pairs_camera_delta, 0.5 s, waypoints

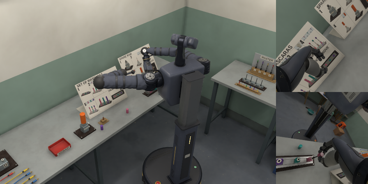R 103 -138 2421, 0 82 57, 27 55 -79, 9, tips 14 35 124, 24 59 125, 5 59 125, -10 43 56, -22 41 51. L -153 -43 2306, 1 81 59, 45 53 -72, 31, tips 15 -24 125, 24 -70 125, 7 -70 125, -10 -41 66, -22 -39 60. Base. Camera 1494, 0 -81 -59

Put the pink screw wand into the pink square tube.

R: position x=+0 y=+8 z=+6 grip=-9 thumb thumb_x=+3 thumb_y=+15 thumb_z=-5 index index_x=-2 index_y=-8 index_z=-3 middle middle_x=+0 middle_y=-7 middle_z=-3 ring ring_x=+0 ring_y=-1 ring_z=+0 little little_x=+1 little_y=+0 little_z=+0 | L: position x=+0 y=+0 z=+0 thumb thumb_x=-1 thumb_y=+0 thumb_z=+0 index index_x=+0 index_y=+0 index_z=+0 middle middle_x=+0 middle_y=+0 middle_z=+0 ring ring_x=+0 ring_y=+0 ring_z=-1 little little_x=+0 little_y=+0 little_z=+0 | base forward=+0 left=+0 turn_left=+0.0
